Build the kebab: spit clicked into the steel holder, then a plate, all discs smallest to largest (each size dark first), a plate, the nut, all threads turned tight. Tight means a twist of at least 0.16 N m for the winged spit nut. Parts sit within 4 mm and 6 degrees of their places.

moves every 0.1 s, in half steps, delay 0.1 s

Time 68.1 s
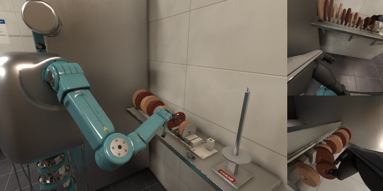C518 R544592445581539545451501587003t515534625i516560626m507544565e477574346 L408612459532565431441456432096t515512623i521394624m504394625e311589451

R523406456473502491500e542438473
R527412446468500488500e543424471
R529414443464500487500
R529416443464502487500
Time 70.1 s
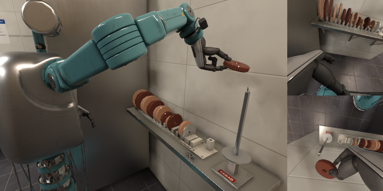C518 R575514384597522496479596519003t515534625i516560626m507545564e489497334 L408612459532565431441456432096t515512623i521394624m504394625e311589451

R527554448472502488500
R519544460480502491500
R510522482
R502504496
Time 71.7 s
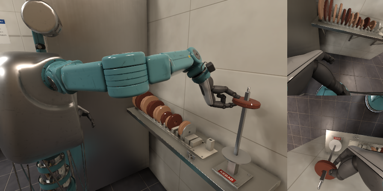C518 R581548376597520491480598507003t514534624i516560626m507545564e492513332 L408612459532565431441456432096t515512623i521394624m504394625e311589451

R503602499t506533485m500500499
R503602499
R503602499500500504500
R503600499502500505500
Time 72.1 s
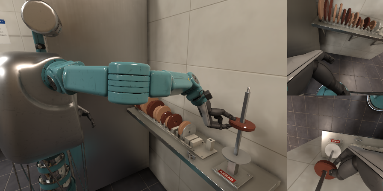C518 R581570376597521491479598508003t514534624i516560626m507545563e493519333 L408612459532565431441456432096t515512623i521394624m504394625e311589451

R503596499
R503586499
R503562499
R503538499
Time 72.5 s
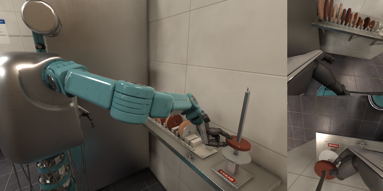C518 R581590376597523491478597509003t514534624i516560626m507545563e494531335 L408612459532565431441456432096t515512623i521394624m504394625e311589451

R503518499
hold
Rt507533485i506469484
hold
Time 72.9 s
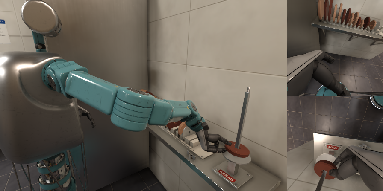C518 R581594376597523491478597509003t514534624i516560626m507545563e494534336 L408612459532565431441456432096t515512623i521394624m504394625e311589451

hold
Rt503517494i502483494
Rt499500500i499500500
Rt500499500i500501500
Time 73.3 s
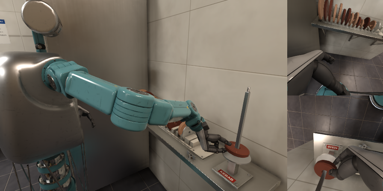C518 R581595376597523491478597509003t514534624i516560626m507545563e494534336 L408612459532565431441456432096t515512623i521394624m504394625e311589451

Rt500498500i500501500
Rt500498500i500501500
Rt500497500i500502500
Rt501496500i500503499m500499504
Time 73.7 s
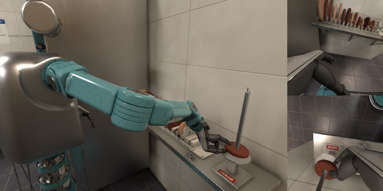C518 R582595376597524491477597509007t514532624i515563626m507545563e494534336 L408612459532565431441456432096t515512623i521394624m504394625e311589451

Rt501497500i500503499
Ri500502499m500499508
Rt501500500
hold
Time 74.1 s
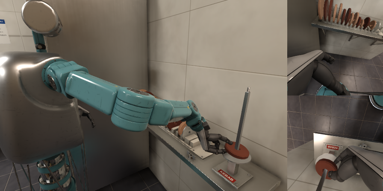C518 R582595376597524491477597509011t514528624i515566625m507543567e494534336 L408612459532565431441456432096t515512623i521394624m504394625e311589451

R499498502m500500502
R495502502m499500502
R489510504i499499500m499500502
R482512505m500500502
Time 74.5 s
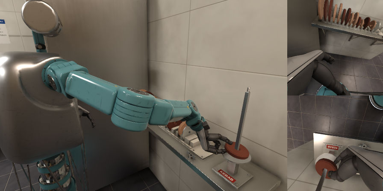C518 R581594376597524491477597509011t515528624i515567625m507543572e494534336 L408612459532565431441456432096t515512623i521394624m504394625e311589451

R479510508502500501500
R471502511i500499500
R457498519502500501500
R451492533509500504500
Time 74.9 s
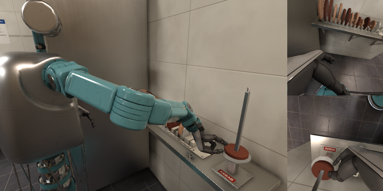C518 R577596378597524491477597510010t515528624i515565625m507543574e493533335 L408612459532565431441456432096t515512623i521394624m504394625e311589451

R452488556523500508500
R455486570535500511500
R455484574538498512500
R457484575538498512500
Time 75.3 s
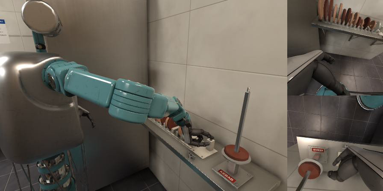C518 R567594389596529495473593524010t515528624i515565625m507543574e493528334 L408612459532565431441456432096t515512623i521394624m504394625e311589451

R459486576536498511500
R459488574538500512500
R458490573538500512500
R456494572538498512500
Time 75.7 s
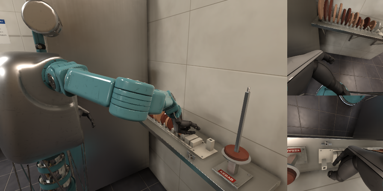C518 R557591405593537505465580548010t515528624i515565625m507543574e494528334 L408612459532565431441456432096t515512623i521394624m504394625e311589451

R458500573537498510500
R458506573537498510500
R456512572538498512500
R455518570538498512500
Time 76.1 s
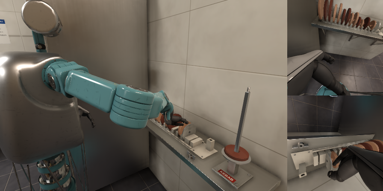C518 R548591421589542516459561567010t515528624i515565625m507543574e493533335 L408612459532565431441456432096t515512623i521394624m504394625e311589451

R455524570538498512500
R454530572536498511500
R454536572537500510500
R452540571539500510500
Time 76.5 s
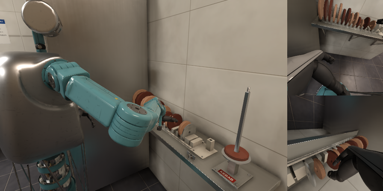C518 R538596437585543529454537581010t515528624i515565625m507543574e491548338 L408612459532565431441456432096t515512623i521394624m504394625e311589451

R453544569538498512500
R462542568535498511500
R475544563529498508500
R488532549522500505500
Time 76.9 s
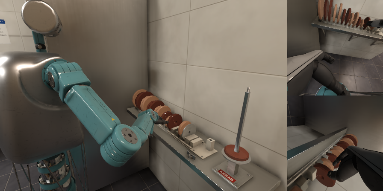C518 R529605452582541541452510587010t515528624i515565625m507543574e482569345 L408612459532565431441456432096t515512623i521394624m504394625e311589451

R496516524
hold
hold
R518508510
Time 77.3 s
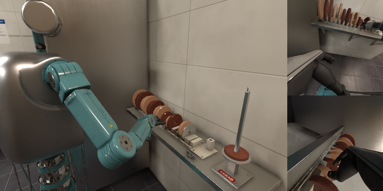C518 R527609459581538545452500588010t515528624i515565625m507543574e478575350 L408612459532565431441456432096t515512623i521394624m504394625e311589451

R533516519
R531514518
R519508511
R513504506
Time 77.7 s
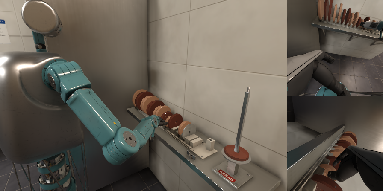C518 R532612462581539544452500588010t515529624i515565625m507543574e481575354 L408612459532565431441456432096t515512623i521394624m504394625e311589451

R511504505
R507504503
hold
hold
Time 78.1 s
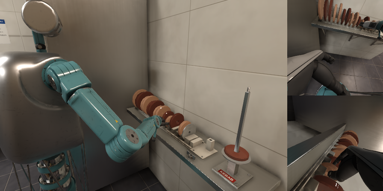C518 R534613463581539545452500588010t515529624i515565625m507543574e483574356 L408612459532565431441456432096t515512623i521394624m504394625e311589451

hold
hold
hold
hold
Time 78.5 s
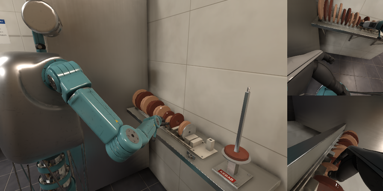C518 R534612463581539545452500587010t515529624i515565625m507543574e483574356 L408612459532565431441456432096t515512623i521394624m504394625e311589451

Rt500503500i500498500
Rt500505500i500496500
hold
Rt500505500i501495500
Rt500505498i501495498
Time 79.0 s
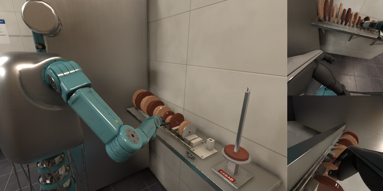C518 R534612463581539545452500588006t515532625i515563625m507543574e483574356 L408612459532565431441456432096t515512623i521394624m504394625e311589451

Rt502517494i503483494m500501498
Rt503528488i505473488m500500497
Rt503531486i505471486m500500497
Rm500500497
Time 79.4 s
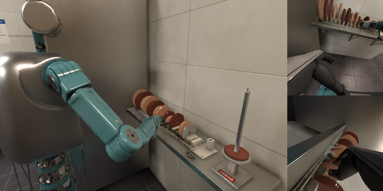C518 R534612463581539545452500587003t515534624i516561625m507544572e483574356 L408612459532565431441456432096t515512623i521394624m504394625e311589451

Rm500500497
Ri505471486m500500497
R502502501m500500497
R502498501
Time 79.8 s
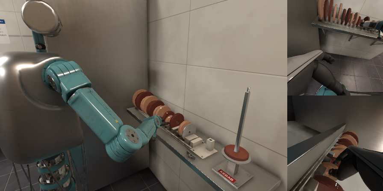C518 R534612463581539545452500587002t515535624i517561625m507544569e483574356 L408612459532565431441456432096t515512623i521394624m504394625e311589451

R500472500t504529487m500500497
R500442500
R500414500m500500497
R500398500e525462482
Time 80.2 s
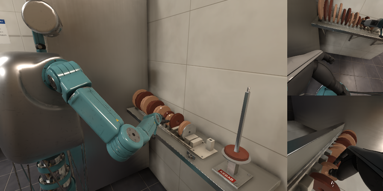C518 R534607463581539544452500588002t515534624i516561625m507544565e485572354 L408612459532565431441456432096t515512623i521394624m504394625e311589451

R503392493496500498500e530452480
R507394483491498496500m500501499e536438478
R518406464482498492500e539416469
R527418446474500489500
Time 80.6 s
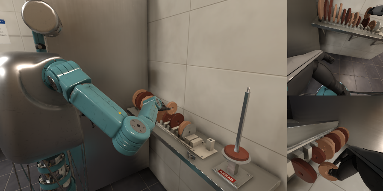C518 R535585461581539543451504587002t516534624i516561625m507544563e491561350 L408612459532565431441456432096t515512623i521394624m504394625e311589451

R534430436469500487500
R536434433464500487500
R536436431464500487500
R534436432465498485500
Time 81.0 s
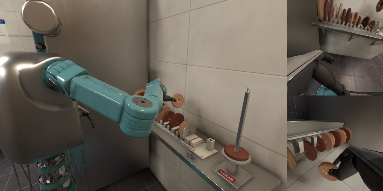C518 R542569448585540535453527584003t516534624i516561625m507545563e497541343 L408612459532565431441456432096t515512623i521394624m504394625e311589451

R534436432465498485500
R536436433465500485500
R536436431464502487500
R536438431464500487500
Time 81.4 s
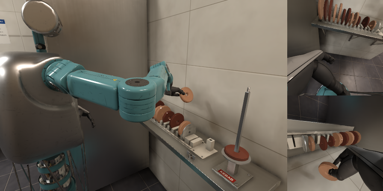C518 R549555433589539526456553573003t516534624i516561625m507545563e496528338 L408612459532565431441456432096t515512623i521394624m504394625e311589451

R536438431465500485500
R536438433465500485500
R536436433465502485500
R536438433465502485500
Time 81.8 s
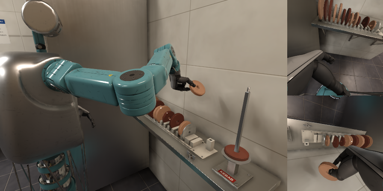C518 R557542418592535517462574556003t516534624i516561625m507545563e496524336 L408612459532565431441456432096t515512623i521394624m504394625e311589451

R538438432465500485500
R538438432465500485500
R536438431465502485500
R537442429463502484500
